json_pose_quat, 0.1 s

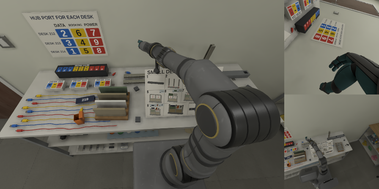R 581 91 335, 84 -26 -48, 41 88 24, 44, tips 12 11 105, 18 67 105, 3 67 105. Base. Camera 13 156 694, 59 -4 -81, -6 -100 0
{"arm": {"position": [0.581, 0.091, 0.335], "rotation": [0.508, 0.245, 0.826, -0.007], "gripper": 0.044, "thumb": [0.012, 0.011, 0.105], "index": [0.018, 0.067, 0.105], "middle": [0.003, 0.067, 0.105]}, "base": [0.000, 0.000, 0.000]}

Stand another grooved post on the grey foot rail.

{"arm": {"gripper": 0.043, "thumb": [0.013, 0.011, 0.105], "index": [0.018, 0.068, 0.105]}, "base": [-0.004, 0.047, 0.000]}
